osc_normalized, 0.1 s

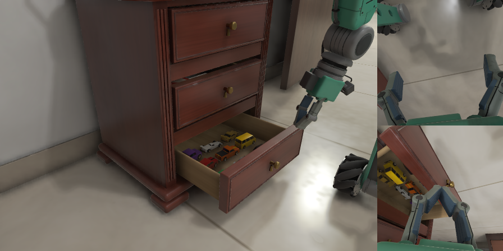R 334 -313 207, 26 -20 -94, 61 80 -1, 0. L 327 -10 292, 0 0 -100, 0 100 0, 116. Camera 949 -36 530, -58 -67 -46, -75 67 -2

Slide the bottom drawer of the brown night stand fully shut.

[0.024, 0.027, -0.074, -0.016, -0.041, -0.082, 1.00, 0.003, -0.001, -0.002, 0.000, 0.000, 0.000, -1.00]
